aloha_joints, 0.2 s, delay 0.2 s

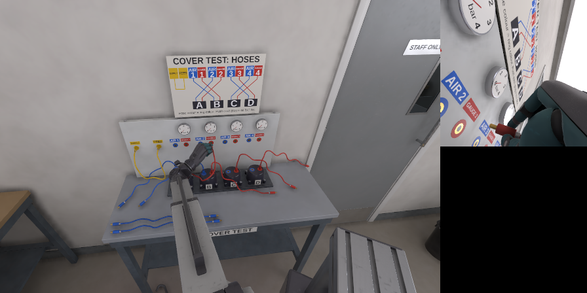R joints 46 75 143 62 73 -63, 402 -647 1094, -32 -91 -27, -14 -24 96, 0, tips 15 38 121, 16 61 122, 7 33 78, -8 29 73, -17 28 66. Torso joints 699. Base. Head -64 35. Camera -9 90 1696, 35 -74 -58, -90 -43 0
[0.803, 1.313, 0.143, 1.078, 1.282, -1.104, 0.00, 0.015, 0.038, 0.121, 0.016, 0.061, 0.122, 0.007, 0.033, 0.078, -0.008, 0.029, 0.073, -0.017, 0.028, 0.066, 0.699, 0.000, 0.000, 0.000, -1.123, 0.615]

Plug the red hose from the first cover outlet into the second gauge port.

[0.788, 1.345, 0.151, 1.222, 1.323, -1.049, 0.00, 0.017, 0.052, 0.116, 0.018, 0.048, 0.119, 0.007, 0.033, 0.079, -0.008, 0.029, 0.070, -0.015, 0.029, 0.068, 0.699, 0.000, 0.000, 0.000, -1.123, 0.615]
